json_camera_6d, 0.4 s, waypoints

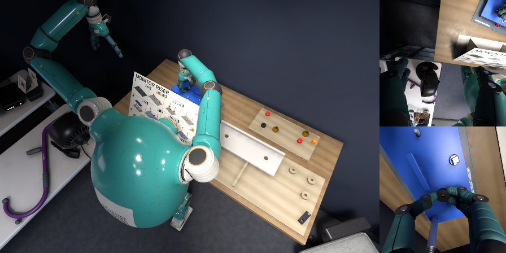R -18 -226 1292, 3 54 84, -89 40 -23, 17, tips 0 -18 144, 12 16 146, -12 16 146. L -387 -360 1025, 3 54 84, 88 39 -29, 126, tips 0 75 145, 12 -74 147, -12 -74 147. Base. Camera 1876, -3 -54 -84
{"right": {"position": [-0.018, -0.226, 1.292], "rotation": [0.463, 0.740, -0.488, -0.886, 0.404, -0.229], "gripper": 0.017, "thumb": [0.000, -0.018, 0.144], "index": [0.012, 0.016, 0.146], "middle": [-0.012, 0.016, 0.146]}, "left": {"position": [-0.387, -0.360, 1.025], "rotation": [0.483, -0.742, 0.465, 0.875, 0.391, -0.286], "gripper": 0.126, "thumb": [0.000, 0.075, 0.145], "index": [0.012, -0.074, 0.147], "middle": [-0.012, -0.074, 0.147]}, "base": [0.000, 0.000, 0.000]}

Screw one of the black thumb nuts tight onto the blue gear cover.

{"right": {"position": [-0.018, -0.228, 1.292], "rotation": [0.833, 0.453, -0.318, -0.553, 0.712, -0.432], "gripper": 0.023, "thumb": [0.000, -0.020, 0.144], "index": [0.012, 0.019, 0.146], "middle": [-0.012, 0.019, 0.146]}, "left": {"position": [-0.386, -0.360, 1.025], "rotation": [0.483, -0.742, 0.464, 0.875, 0.391, -0.286], "gripper": 0.126, "thumb": [0.000, 0.075, 0.145], "index": [0.012, -0.074, 0.147], "middle": [-0.012, -0.074, 0.147]}, "base": [0.000, 0.000, 0.000]}
